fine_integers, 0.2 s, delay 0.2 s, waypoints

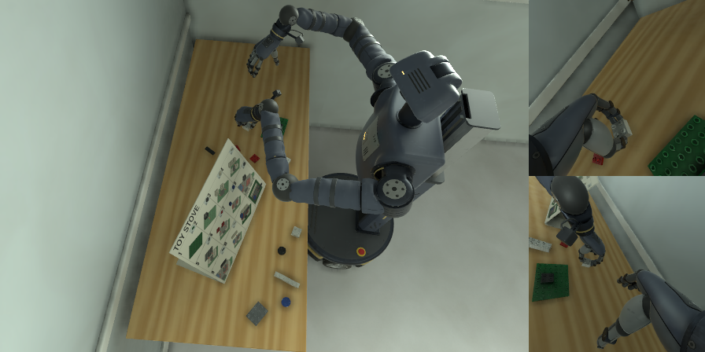R 528 -336 202, 0 0 -100, 75 66 0, 96, tips 15 -12 123, 21 106 124, 4 106 125, -13 107 122, -28 104 102. L 575 -148 58, 0 0 -100, -92 39 0, 26, tips 15 -25 124, 23 -66 125, 7 -66 125, -9 -41 57, -21 -41 52. Base. Camera 429 631 1186, 3 -43 -90, -99 -14 4
52785,-33574,20176,-12855,-28647,-56,9600,1495,-1206,12306,2109,10566,12424,397,10633,12532,-1253,10669,12163,-2814,10436,10223,57497,-14779,5782,-17415,26136,-40,2583,1478,-2523,12406,2331,-6593,12535,687,-6620,12489,-946,-4074,5745,-2127,-4068,5243,0,0,0

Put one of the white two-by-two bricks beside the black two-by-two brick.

52748,-33522,20164,-12857,-28653,-51,9600,1492,-1200,12307,2112,10562,12425,393,10631,12533,-1256,10666,12164,-2816,10434,10224,48978,-14866,7159,-19341,24820,41,1151,1784,-5223,11522,2156,-5203,12121,605,-5314,11981,-952,-4095,5706,-2111,-4116,5184,1,-1,0
